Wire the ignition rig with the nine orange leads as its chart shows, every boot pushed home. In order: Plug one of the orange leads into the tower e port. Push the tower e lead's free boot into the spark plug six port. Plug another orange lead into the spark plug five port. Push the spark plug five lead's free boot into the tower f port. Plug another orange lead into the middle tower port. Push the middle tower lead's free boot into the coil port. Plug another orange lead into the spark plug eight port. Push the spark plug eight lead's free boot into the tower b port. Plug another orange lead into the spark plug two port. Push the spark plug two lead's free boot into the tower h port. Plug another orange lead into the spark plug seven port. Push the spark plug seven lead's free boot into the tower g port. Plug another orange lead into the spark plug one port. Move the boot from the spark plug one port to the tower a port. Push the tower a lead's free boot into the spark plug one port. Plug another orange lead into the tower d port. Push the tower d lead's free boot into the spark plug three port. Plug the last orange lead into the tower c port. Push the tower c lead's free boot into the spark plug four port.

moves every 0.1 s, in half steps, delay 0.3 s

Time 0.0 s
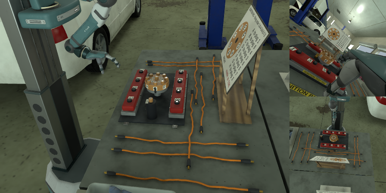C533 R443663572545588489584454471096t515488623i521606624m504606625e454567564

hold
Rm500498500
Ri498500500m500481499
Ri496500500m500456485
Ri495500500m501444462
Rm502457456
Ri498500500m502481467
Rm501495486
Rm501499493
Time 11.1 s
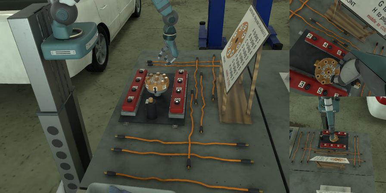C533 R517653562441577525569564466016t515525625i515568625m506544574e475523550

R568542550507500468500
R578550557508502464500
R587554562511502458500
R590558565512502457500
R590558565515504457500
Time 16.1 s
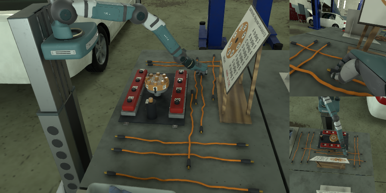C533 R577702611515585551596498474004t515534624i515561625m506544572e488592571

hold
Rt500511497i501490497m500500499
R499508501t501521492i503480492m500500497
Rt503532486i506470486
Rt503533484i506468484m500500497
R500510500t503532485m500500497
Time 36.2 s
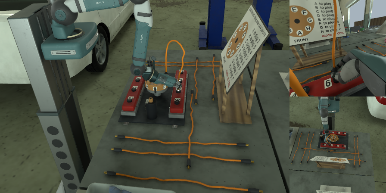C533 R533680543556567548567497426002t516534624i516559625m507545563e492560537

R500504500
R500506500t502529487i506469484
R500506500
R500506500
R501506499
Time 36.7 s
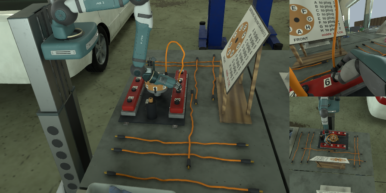C533 R533682543556567548567497426002t517534624i516559625m507545563e492562537

hold
hold
hold
R500504500
R500506500t501528488i506470485
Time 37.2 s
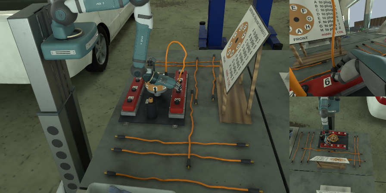C533 R533682543556567548567497426002t517534624i516559625m507545562e492562537

R499510501
R497512500t500526489i505471486
R497512500
R499512501i506472486
R499514501t500525489
R499516501
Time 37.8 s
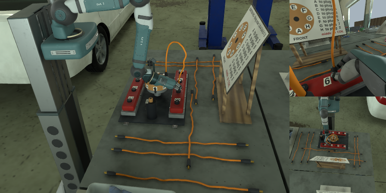C533 R533683543556567548567496426002t517534624i516559625m507545562e493564537

R496518502
R497518503
Rt499524490
hold
hold
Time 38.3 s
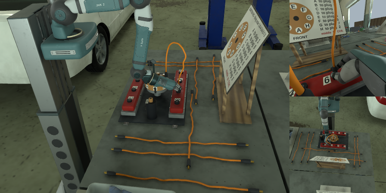C533 R533685543557567548567496426002t518535623i516559625m507545562e493566537

R499504501t499513496i503485495
R499498501t500501500i500500501
Rt500498500i500502500
R499500501t500496500i499504500
R499500501t500493500i500506499m500500502
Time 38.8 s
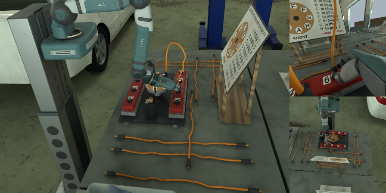C533 R533684543556567548567496426003t517534624i516560625m507545562e493565537

R500500500t499493500i500506499m500497504
Rm500499507
Rt498498500
Rm499500506
Ri500500501m499500505
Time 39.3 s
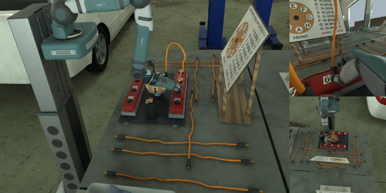C533 R533684543556567548567497426014t517526624i516568625m507543566e493565537

R499498499t500499501m500500504
R490492493
R481482485499502501500
R469472475499506501500
R464464462496508502500
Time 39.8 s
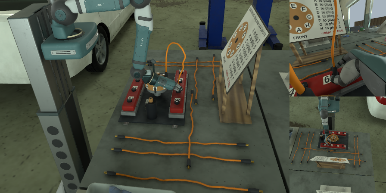C533 R532684543556567548567497426016t515525624i516569626m506543573e493565537

R457458443492510503500
R454456426488512508500
R451456411479510511500
R451456399470506516500
R445458394460500521500
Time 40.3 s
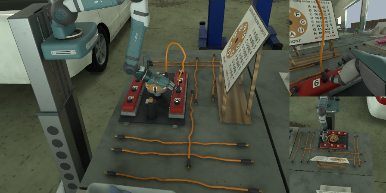C533 R522674531557572539562494421016t515525625i516568626m507543574e489554528

R436462397456496525500
R428470400463500523500
R423474401473508521500
R420478401480514519500
R418480400485518519500
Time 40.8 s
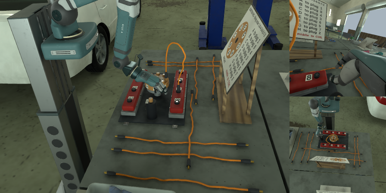C533 R506665504543589513563480425016t515525625i516568626m507543574e477538510

R415480400490522518500
R413480400494524516500
R410480403495526514500
R410482403497526516500
R407482406498526514500
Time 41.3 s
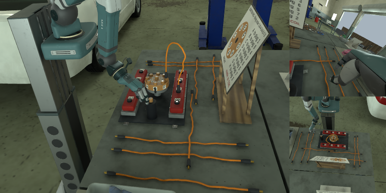C533 R487660481530595497555480419016t515525625i516568626m507543574e464530497

R406482407498526514500
R406482413498524511500
R411484420498522511500
R420486431499520510500
R430490443500516508500
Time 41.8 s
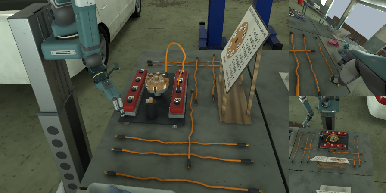C533 R461655456516598489536484408016t515525625i516568626m507543574e439520486

R445492456500512506500
R460494470499508504500
R476496481500506503500
hold
hold
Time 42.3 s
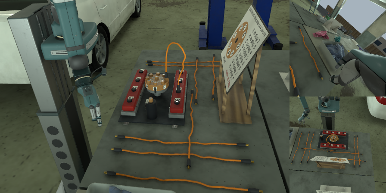C533 R446652443509599488525486404016t515525625i516568626m507543574e428517485

hold
B500500501
B500500506
B500500514
B500500525
R501500501 B500500535
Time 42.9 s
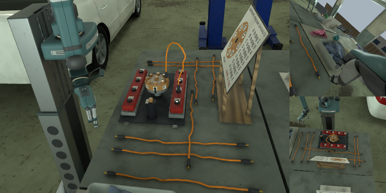C533 R445652442508599488525486404016t515525625i516568626m507543574e427517485

B500500545
R501500501 B500500553
B500500561
B500500568
R501500501500500500500 B500500574
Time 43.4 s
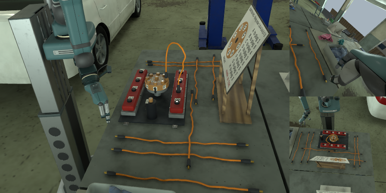C533 R458652450510599489537486408016t515525625i516568626m507543574e435517490

B500500579
B500500582
B500500584
B500500585
B500500584
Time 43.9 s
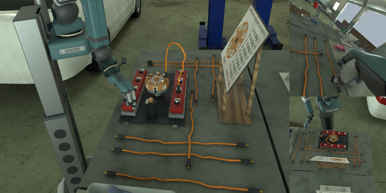C533 R481652471512599492561487422016t515525625i516568626m507543574e448517503

B500500582
B500500579
B500500574
B500500568
B500500561
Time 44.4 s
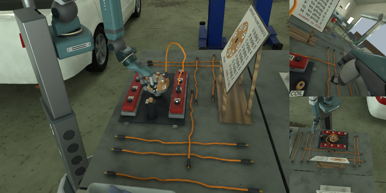C533 R498652497514599496579487441016t515525625i516568626m507543574e456517517

B500500553
R500500500 B500500544
B500500535
B500500525
R501500499 B500500514
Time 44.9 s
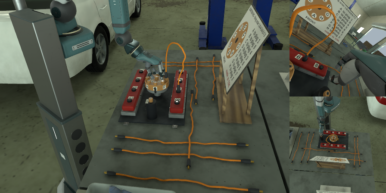C533 R506652523514599499591486461016t515525625i516568626m507543574e461517535

R500500497 B498500506
B491500506
B479500511
B466499519
B454499525
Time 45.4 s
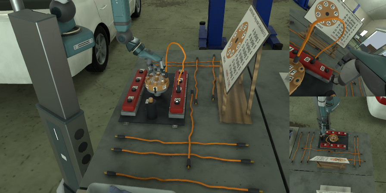C533 R507652528514599500593487466016t515525625i516568626m507543574e462517538

R499498499 B445499530
B438498533
B434498538
B433498538
B434498537
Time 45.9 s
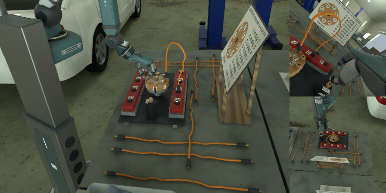C533 R493652520514599501596487475016t515525625i516568626m507543574e447517525

B437498536
B443498532
B452499527
B463499520
B475499513
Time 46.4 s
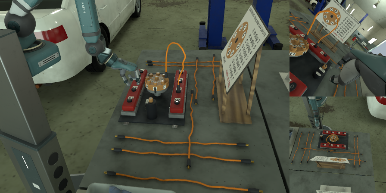C533 R476652507514599503598486487016t515525625i516568626m507543574e432517509

B488500506
R501500501
hold
hold
hold
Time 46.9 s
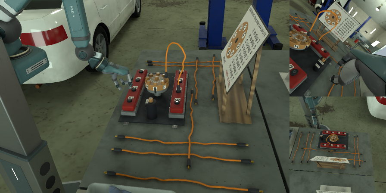C533 R469652501514599504599486492016t515525625i516568626m507543574e423517498

R507502490500500500500
R519508482497502500500
R531516469494502500500
R539520457493502502500
R549526445490502502500
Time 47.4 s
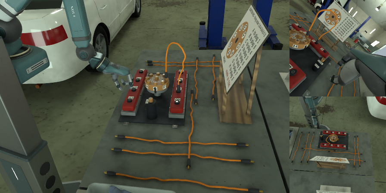C533 R471652500514599503599486492016t515525625i516568626m507543574e423517498

R559532435489502503500
R568540424487502502500
R572544414487502502500
R573548410486502504500
R574548408488500505500
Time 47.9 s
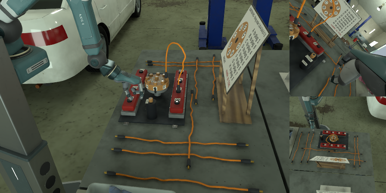C533 R483659487512599495599488491016t515525625i516568626m507543574e429523492

R573546410488500505500
R574544408489500503500
R573544407487500502500
R573542407487498502500
R574540408489498503500
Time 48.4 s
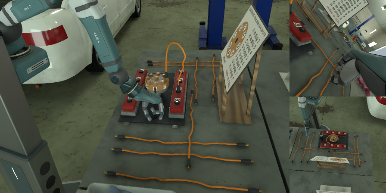C533 R504673461507598483599492491016t515525625i516568626m507543574e437542478

R577536411489498503500
R572534420490496502500
R564532431490496502500
R552530445493498502500
R540530458494498500500
